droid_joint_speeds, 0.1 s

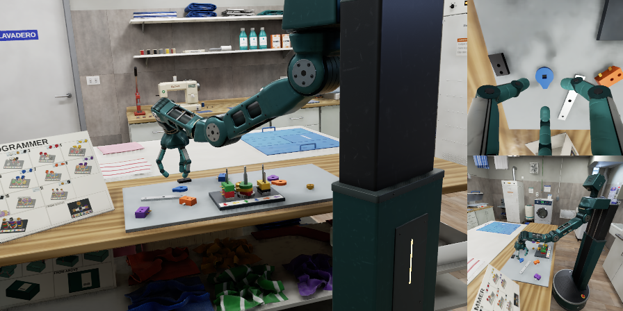R joints -13 56 51 -35 -87 -122, 675 70 82, 0 0 -100, -64 77 0, 61, tips 0 -39 152, 34 19 152, -33 19 152. Torso joints 632. Base. Camera -599 735 473, 79 -57 -23, -59 -80 -5

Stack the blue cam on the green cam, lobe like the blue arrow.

[0.00, 0.04, 0.08, 0.00, -0.09, -0.06, 0.59, 0.000, 0.000, 0.000, 0.000, 0.000, 0.000, 0.000, 0.000, 0.000, -0.092, 0.000, 0.000, 0.00]
